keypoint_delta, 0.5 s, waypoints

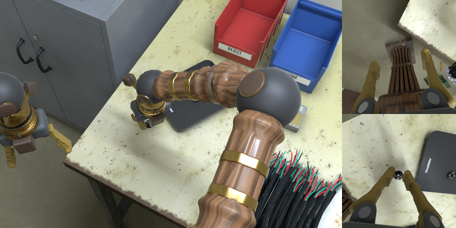R -58 844 507, -10 98 19, 89 0 45, 20. L -274 704 346, 0 100 0, 96 0 29, 100. Camera 897, 0 85 53, 100 0 0

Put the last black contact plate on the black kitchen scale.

R581483595516500504478500489 L500500500500500500500500500
